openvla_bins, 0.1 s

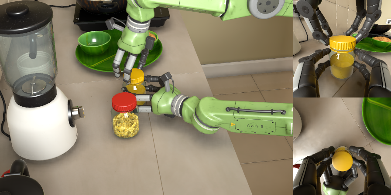R -51 -74 1275, -19 73 66, 44 -54 72, 36, tips 18 -26 147, 18 26 146, -18 33 147, -18 -32 147. L -31 -23 1300, -76 -27 60, 64 -46 61, 58, tips 19 37 146, 18 -37 146, -18 -37 146, -18 37 146. Camera 786, -3 -81 -58

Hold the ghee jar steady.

128 128 128 128 131 130 73 128 128 128 128 128 128 128 128 128 128 128 128 128 128 128 128 128 128 88 128 128 128 128 128 128 128 128 128 128 128 128
